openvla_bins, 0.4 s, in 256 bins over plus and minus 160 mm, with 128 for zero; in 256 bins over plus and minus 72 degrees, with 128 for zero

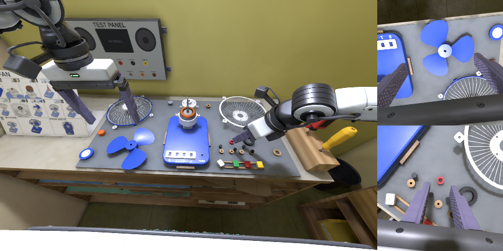R 204 47 491, -17 36 92, 89 -35 30, 38. L -228 -20 383, 0 66 75, -100 1 0, 128. Camera 489, 0 -65 -76

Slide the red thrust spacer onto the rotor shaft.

128 130 135 128 128 128 76 128 128 128 128 128 128 255
